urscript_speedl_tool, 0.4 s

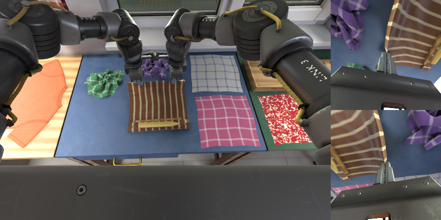R 37 613 485, -5 100 1, -7 -1 100, 2. L -117 612 475, 5 100 1, 6 1 -100, 2. Base. Head 0 62. Camera 1474, 0 88 47, 100 0 0

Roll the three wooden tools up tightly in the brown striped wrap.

speedl(in_tool([0.009, -0.097, -0.145, 0.01, 0.16, 0.01]), a=5) # right
rq_move(246) # right
speedl(in_tool([0.008, 0.098, -0.145, 0.00, 0.13, -0.01]), a=5) # left
rq_move(246) # left
set_base([0.000, 0.000, 0.000])
set_head([0.00, 0.00])
